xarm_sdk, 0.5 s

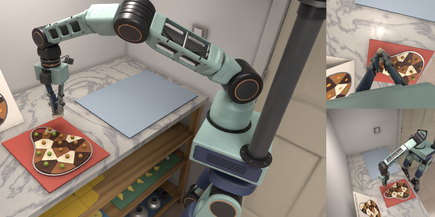R 637 143 96, 0 0 -100, -98 -18 0, 12. Base. Camera -31 780 719, 29 -77 -56, -90 -42 10
arm.set_servo_cartesian([637.0, 142.6, 95.9, 179.9, 0.1, -79.8])
arm.set_gripper_position(75)
base.move(0.0, 0.0, 0.0)

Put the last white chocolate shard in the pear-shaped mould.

arm.set_servo_cartesian([676.3, 203.8, 71.2, 179.9, -0.1, -104.7])
arm.set_gripper_position(0)
